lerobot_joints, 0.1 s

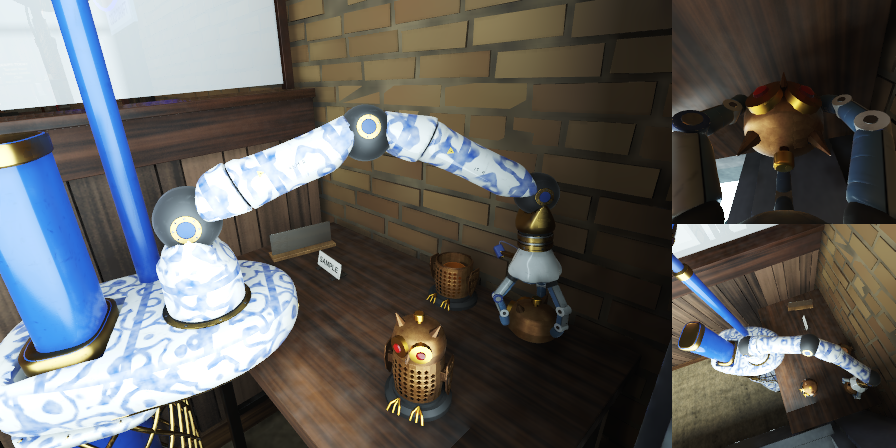R joints 1 65 -25 58 17 58 6, 663 -164 79, 1 -14 -99, 90 -43 7, 84, tips 0 -51 146, 44 25 147, -42 24 146. Torso joints 579. Base. Camera 145 -647 561, 24 89 -38, 96 -29 -7
{"j1.pos": 0.8, "j2.pos": 65.1, "j3.pos": -24.7, "j4.pos": 57.7, "j5.pos": 17.2, "j6.pos": 58.3, "j7.pos": 5.7, "grip.pos": 59, "thumb_x.pos": 0.0, "thumb_y.pos": -50.9, "thumb_z.pos": 146.4, "index_x.pos": 43.6, "index_y.pos": 25.2, "index_z.pos": 146.5, "middle_x.pos": -42.4, "middle_y.pos": 24.1, "middle_z.pos": 146.4, "t1.pos": 579.4, "forward.pos": 0.0, "left.pos": 0.0, "turn_left.pos": 0.0}

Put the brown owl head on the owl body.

{"j1.pos": 0.2, "j2.pos": 58.2, "j3.pos": -20.0, "j4.pos": 63.9, "j5.pos": 13.9, "j6.pos": 57.1, "j7.pos": -10.7, "grip.pos": 49, "thumb_x.pos": 0.0, "thumb_y.pos": -33.2, "thumb_z.pos": 143.7, "index_x.pos": 20.0, "index_y.pos": 12.0, "index_z.pos": 141.6, "middle_x.pos": -18.4, "middle_y.pos": 10.1, "middle_z.pos": 140.7, "t1.pos": 579.4, "forward.pos": 0.0, "left.pos": 0.0, "turn_left.pos": 0.0}
